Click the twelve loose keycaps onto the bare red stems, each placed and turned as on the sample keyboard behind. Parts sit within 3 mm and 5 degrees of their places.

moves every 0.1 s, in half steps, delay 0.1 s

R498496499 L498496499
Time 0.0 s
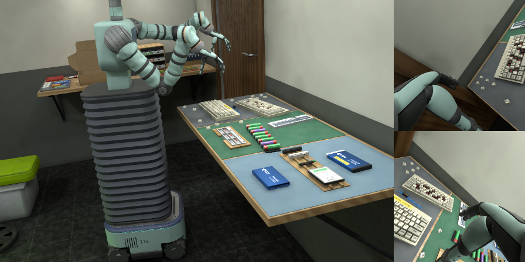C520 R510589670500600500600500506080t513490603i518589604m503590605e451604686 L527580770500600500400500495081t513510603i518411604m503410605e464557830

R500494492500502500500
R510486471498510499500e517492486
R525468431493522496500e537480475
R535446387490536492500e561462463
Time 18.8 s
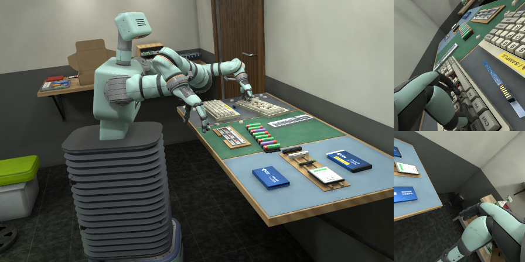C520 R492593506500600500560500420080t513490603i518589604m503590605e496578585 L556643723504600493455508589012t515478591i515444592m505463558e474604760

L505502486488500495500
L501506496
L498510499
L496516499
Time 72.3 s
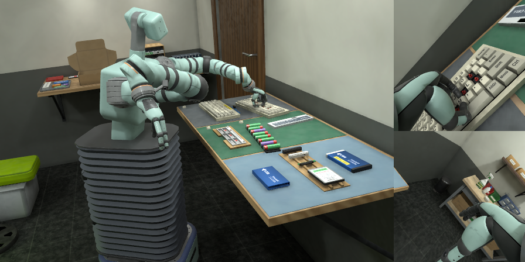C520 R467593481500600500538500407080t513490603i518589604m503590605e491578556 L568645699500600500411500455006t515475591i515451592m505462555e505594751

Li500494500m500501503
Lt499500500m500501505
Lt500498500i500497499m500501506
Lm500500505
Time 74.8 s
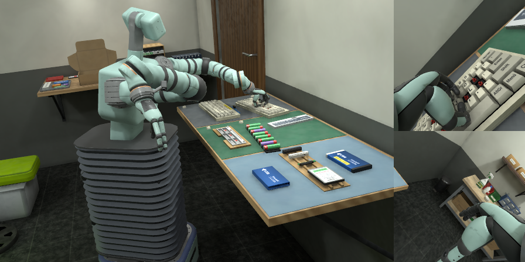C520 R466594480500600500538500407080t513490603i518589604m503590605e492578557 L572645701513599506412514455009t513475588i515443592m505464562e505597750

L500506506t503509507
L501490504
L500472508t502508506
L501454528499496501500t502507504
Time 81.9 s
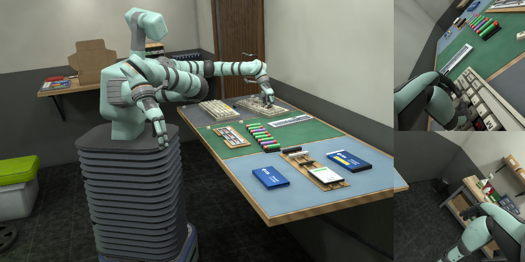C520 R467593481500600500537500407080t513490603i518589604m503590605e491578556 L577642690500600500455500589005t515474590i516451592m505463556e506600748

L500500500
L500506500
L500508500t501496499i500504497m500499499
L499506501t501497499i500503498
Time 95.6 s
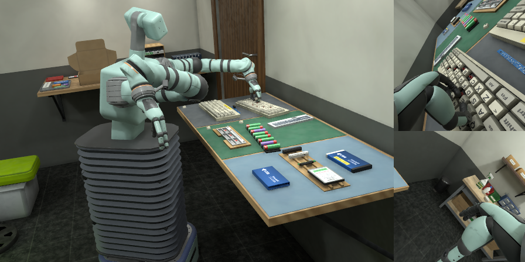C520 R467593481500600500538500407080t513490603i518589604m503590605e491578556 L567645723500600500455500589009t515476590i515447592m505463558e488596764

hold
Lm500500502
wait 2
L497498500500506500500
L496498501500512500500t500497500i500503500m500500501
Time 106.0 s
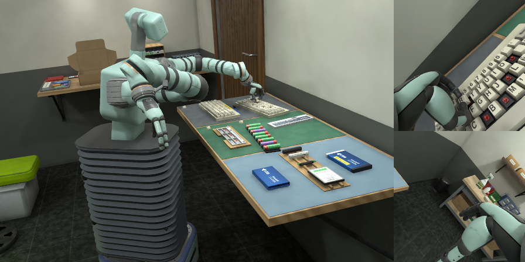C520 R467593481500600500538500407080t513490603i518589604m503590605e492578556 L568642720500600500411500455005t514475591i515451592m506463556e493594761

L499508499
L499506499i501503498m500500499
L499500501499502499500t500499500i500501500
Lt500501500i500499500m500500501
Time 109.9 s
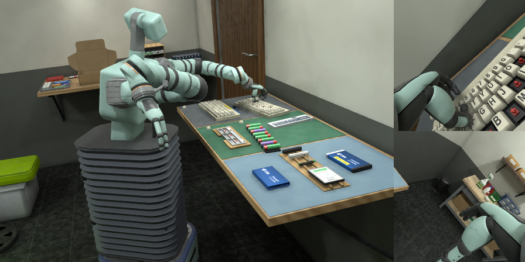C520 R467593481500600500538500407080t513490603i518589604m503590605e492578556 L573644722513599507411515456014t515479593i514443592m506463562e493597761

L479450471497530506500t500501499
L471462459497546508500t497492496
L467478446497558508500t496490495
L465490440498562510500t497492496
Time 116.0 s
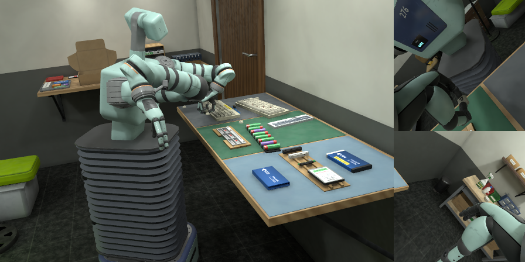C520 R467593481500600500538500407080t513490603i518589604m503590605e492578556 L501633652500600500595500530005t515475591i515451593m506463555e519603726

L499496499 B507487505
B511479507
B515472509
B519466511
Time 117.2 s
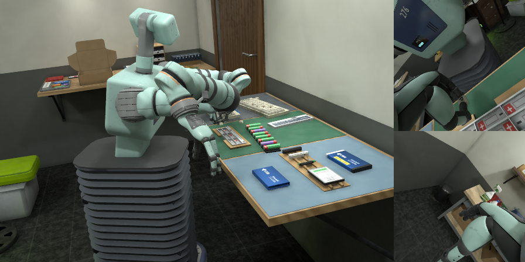C520 R500593436500600500548500412080t513490603i518589604m503590605e516578514 L515633610500600500591500540005t515475591i515451593m506463555e524603686

B533439520
B533440520
B532441520
B530444519
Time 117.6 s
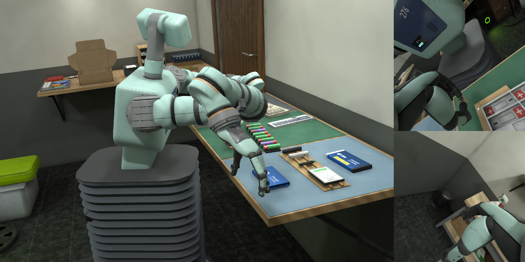C520 R521593412500600500553500415080t513490603i518589604m503590605e532578491 L525633586500600500589500546005t515475591i515451593m506463555e530603663

B528448518
B527452516
B524457514
B520462512
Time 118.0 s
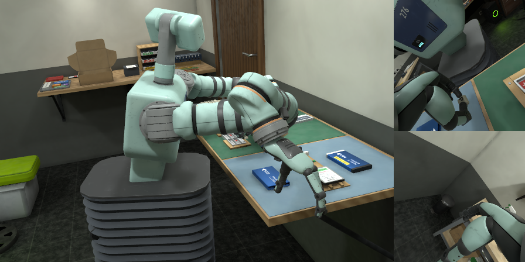C520 R541594392500600500558500418080t513490603i518589604m503590605e547578472 L535633567500600500586500551005t515475591i515451593m506463555e535603644

B517468511
B514475509
B510482506
B506488504
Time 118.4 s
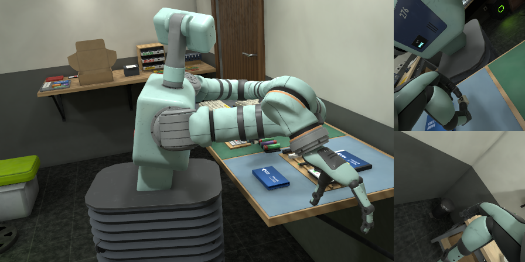C520 R553594380500600500560500420080t513490603i518589604m503590605e557578461 L541633555500600500584500554005t515475591i515451593m506463555e539603632

hold
hold
hold
hold
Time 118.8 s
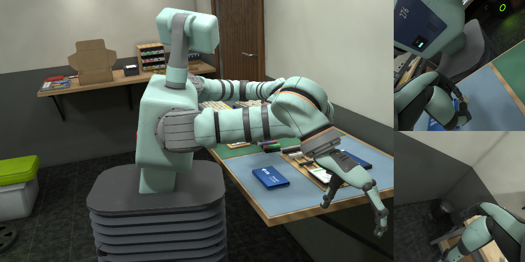C520 R556593379500600500561500421080t513490603i518589604m503590605e559578458 L543633553500600500584500554005t515475591i515451593m506463555e540603630

hold
hold
hold
hold
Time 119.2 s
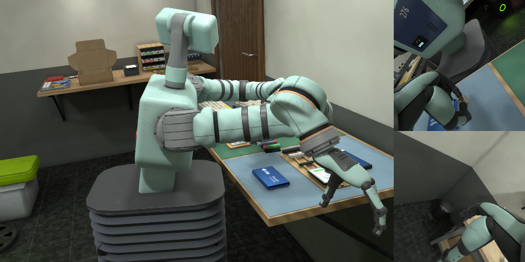C520 R556593379500600500561500421080t513490603i518589604m503590605e559578458 L543633553500600500584500554005t515475591i515451593m506463555e540603629

hold
L506498517500488500500
L515498535500474500500
L521498550500462500500
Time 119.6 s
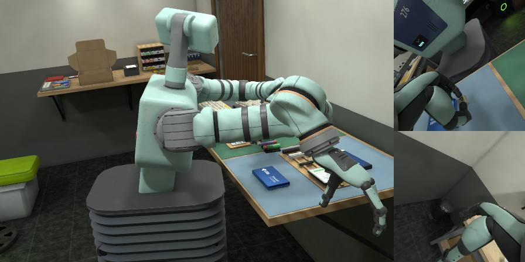C520 R556593379500600500561500421080t513490603i518589604m503590605e559578458 L544633554500600500582500557005t515475591i515451593m506463555e539603631

L525498559500456500500
L528498564500452500500
L528498564502448499500
L530498563502446499500
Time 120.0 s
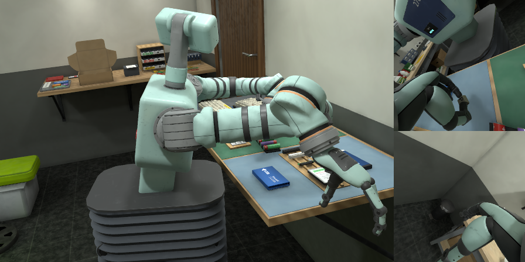C520 R556593379500600500561500421080t513490603i518589604m503590605e559578458 L549633566500600500559500580005t515475591i515451593m506463555e527601643

L530498563499446498500
L528498564499444498500
L528498564502440499500
L527498562502440499500
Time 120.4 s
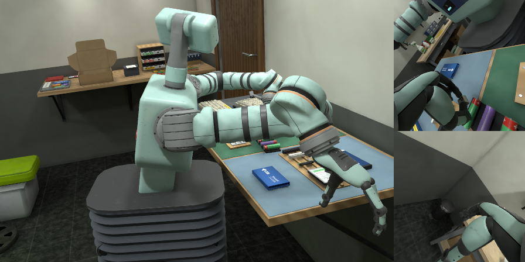C520 R556593379500600500561500421080t513490603i518589604m503590605e559578458 L556633581500600500521500598005t515475591i515451593m506463555e512595654

L525498563500440500500
L525500563500438500500
L525500563500438500500
L524498564500438500500
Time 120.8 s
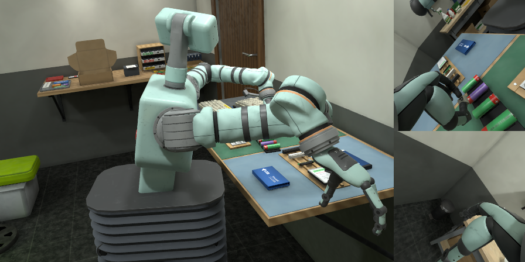C520 R556593379500600500561500421080t513490603i518589604m503590605e559578458 L563633595500600500474500597005t515475591i515451593m506463555e499585659

L524498564502438499500
L522498565502438499500
L520498566502438499500
L520498566502438499500
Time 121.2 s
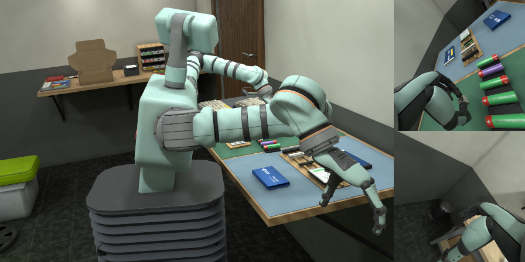C520 R556593379500600500561500421080t513490603i518589604m503590605e559578458 L568634609499600500433499574005t515475591i515451593m506463555e491571659

L520498566499438498500
L518498567499436498500
L516498568502436499500
L514498567502438499500
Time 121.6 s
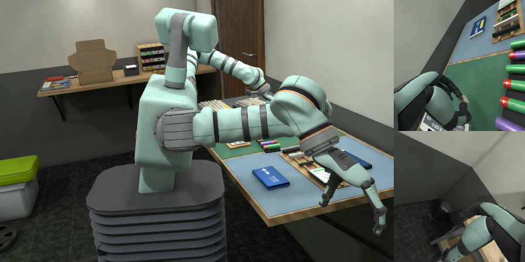C520 R556593379500600500561500421080t513490603i518589604m503590605e559578458 L573634624500600499406500534005t515475591i515451593m506463555e488561656

L514498567502438499500
L513498570502438499500
L511498571502436499500
L508498570503436501500
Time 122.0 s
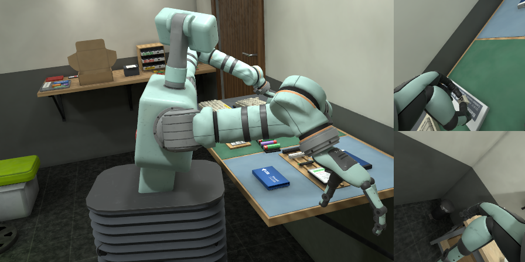C520 R556593379500600500561500421080t513490603i518589604m503590605e559578458 L577634639500600499401500488005t515475591i515451593m506463555e488560656

L508498570501436502500
L507498571502436499500
L504500570502438499500
L501498569503438501500
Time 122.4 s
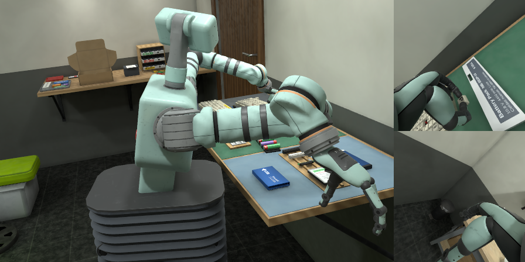C520 R556593379500600500561500421080t513490603i518589604m503590605e559578458 L580635655500600499418499443005t514475591i515451593m506463555e490570658

L500498567501436502500
L500498567501436502500t501496499i501506497
L500498567503438501500
L499498568503438501500
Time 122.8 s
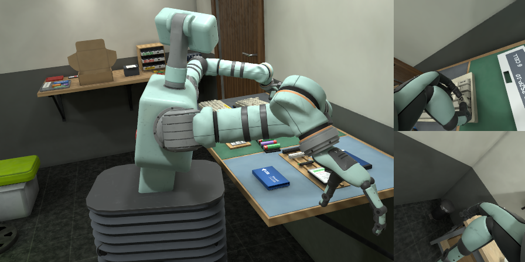C520 R556593379500600500561500421080t513490603i518589604m503590605e559578458 L581635671500600499454499411005t515475591i515451592m506463555e495580659

L496500567501438502500
L497506564501438502500
L498514557501438502500
L498520544503442501500
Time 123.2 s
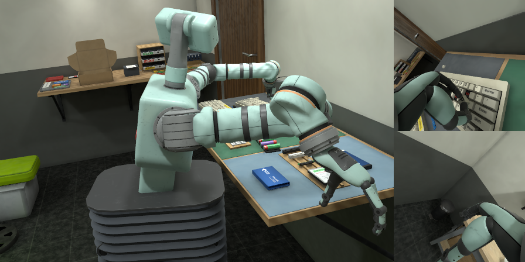C520 R556593379500600500561500421080t513490603i518589604m503590605e559578458 L580635686500600499500499400006t515476591i516452592m506463555e504588657

L497524529503448501500
L497524513501458502500
L498520501501470502500
L498510496501484502500
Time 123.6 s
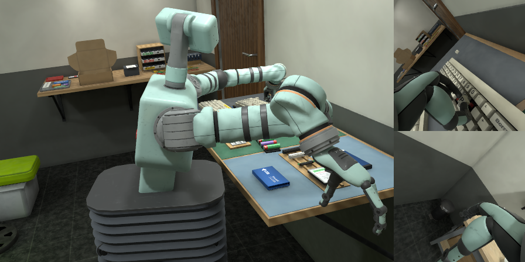C520 R556593379500600500561500421080t513490603i518589604m503590605e559578458 L580641694500600499539499408006t515476591i516452592m506463555e516595652

hold
L498496496
hold
hold
hold
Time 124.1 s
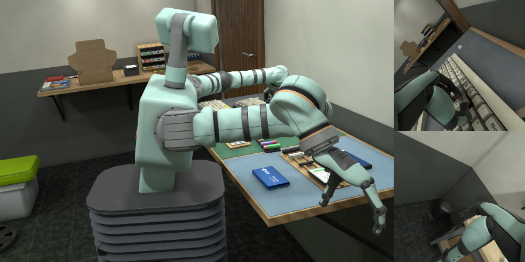C520 R556593379500600500561500421080t513490603i518589604m503590605e559578458 L580643694499600500545500411006t515476591i516452592m506463555e519596650

L498496496
L498494496
L498494496
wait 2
L497500499
L498504501
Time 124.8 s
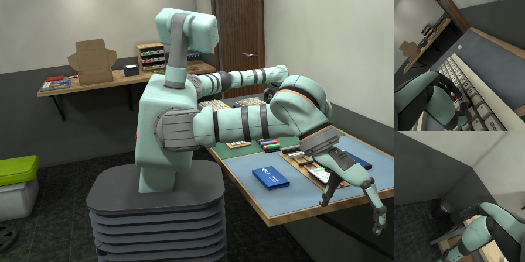C520 R556593379500600500561500421080t513490603i518589604m503590605e559578458 L580642694499600500545500411006t515476591i516452592m506463555e519596650

L497506499
L498506496t500496498i501503498
Lt500499499i500501499
Lt500501500i500499500
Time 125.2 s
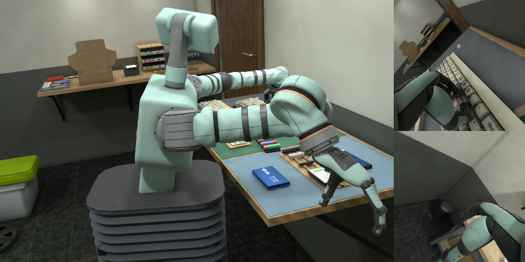C520 R556593379500600500561500421080t513490603i518589604m503590605e559578458 L580644694500600499545500411006t515476591i516452592m506463555e519597650

Lt500503501i499498501
Lt500504500i500495500m500500501
Lt499502500i499494500m500500504
L497496499t499499499m500500505
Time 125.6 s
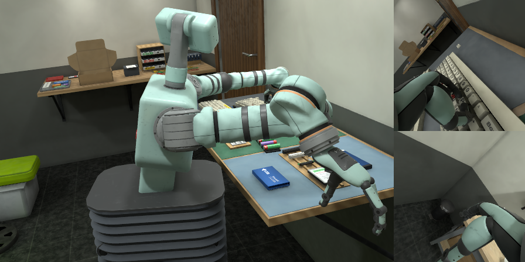C520 R556593379500600500561500421080t513490603i518589604m503590605e559578458 L580645694499600500545500411008t515477591i515451592m506463555e519597650

Lm500500505
hold
Lt500499500
hold
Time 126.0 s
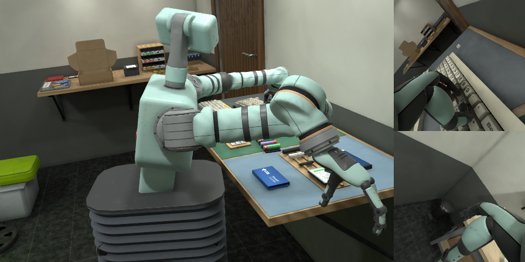C520 R556593379500600500561500421080t513490603i518589604m503590605e559578458 L580645694499600500545500411009t514476591i515446592m506463561e519597649

hold
L496490500508500503500t500502500i500497500m499500501
L496484504516500505500
L491488513518500509500
L489496519518500509500m500500501
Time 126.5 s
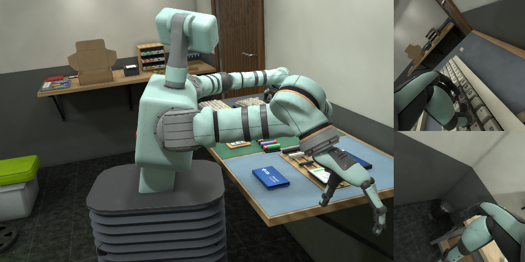C520 R556593379500600500561500421080t513490603i518589604m503590605e559578458 L580643696497600507545508411012t514477591i515443592m505463562e519597649

L491500513512500505500
L493504504
L495512498
L496518497
